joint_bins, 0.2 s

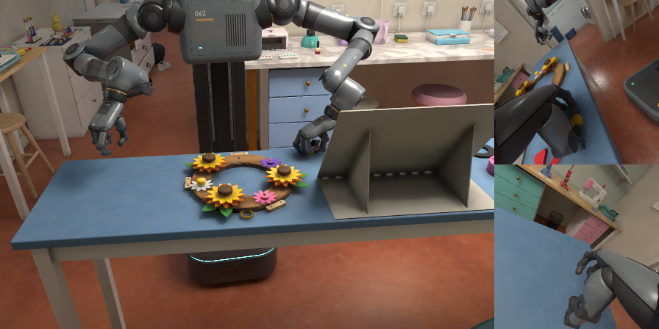R joints -3 65 -17 130 22 -83 79, 488 -354 84, 1 0 -100, 82 -57 1, 26, tips 17 17 107, 27 76 109, 6 43 75, -13 40 67. L joints 25 73 -43 113 101 -55 -57, 466 228 0, 1 0 -100, -8 100 0, 7, tips 17 -29 107, 25 -63 109, 6 -44 70, -13 -40 62. Torso joints 611. Base. Camera 1541 -133 603, -86 13 -49, 16 99 -2

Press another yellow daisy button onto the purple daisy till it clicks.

128 128 128 128 128 128 128 70 128 128 128 128 128 128 128 128 128 128 128 128 128 128 128 128 128 128 128 0 128 128 128 128 128 128 128 128 126 128 128 126 128 128 128 128
